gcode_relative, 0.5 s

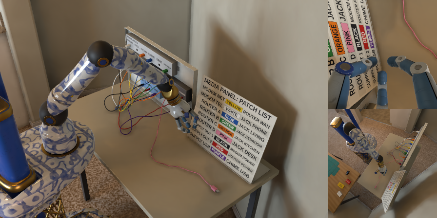R 492 -366 971, 23 -39 -89, -47 76 -45, 22, tips 0 -19 147, 17 9 147, -17 9 146. Base. Camera -569 -1078 2030, 62 50 -60, 63 -78 0

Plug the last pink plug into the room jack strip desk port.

G91 G1 X-48.8 Y-98.0 Z-72.4 A-11.8 B-5.0 C-25.8 S22.0
